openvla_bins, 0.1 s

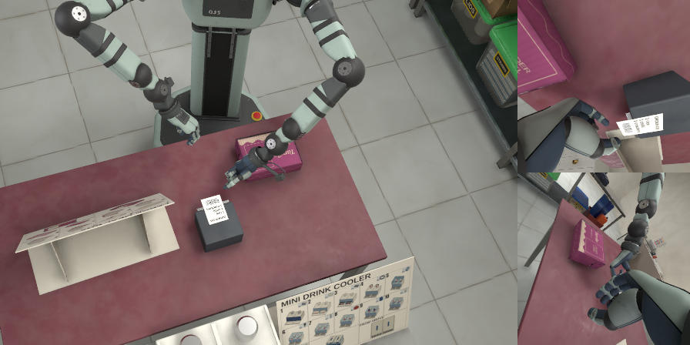R -218 -115 1959, -14 50 85, 92 38 -7, 17, tips 13 24 104, 18 54 105, 4 54 105, -11 56 103. L -94 41 1950, -74 64 -20, 24 -3 -97, 14, tips 13 -21 105, 13 -58 105, 5 -37 62, -8 -34 56. Base. Camera 1876, 11 -43 -90

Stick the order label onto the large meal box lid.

128 128 128 128 128 128 53 128 128 128 128 128 128 128 128 128 128 128 128 124 133 131 128 128 128 30 128 126 127 128 129 127 128 128 128 128 128 128 128 128 128
